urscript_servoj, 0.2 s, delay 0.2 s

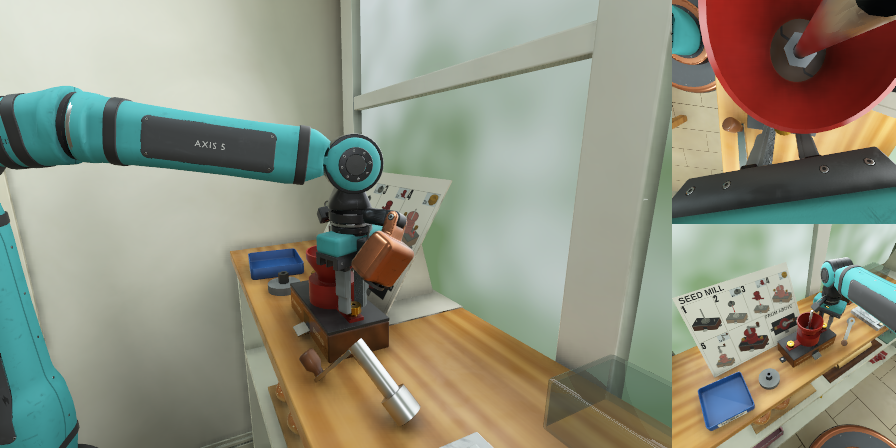R joints 15 -9 108 0 81 53, 547 -132 85, 0 0 -100, 93 37 0, 26. Camera 328 -615 334, 36 91 -22, 93 -38 -3
servoj([0.2665, -0.1520, 1.8867, 0.0021, 1.4100, 0.9199])
rq_move(194)

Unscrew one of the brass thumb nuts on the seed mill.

servoj([0.2675, -0.1545, 1.8890, 0.0026, 1.4039, -0.1322])
rq_move(221)
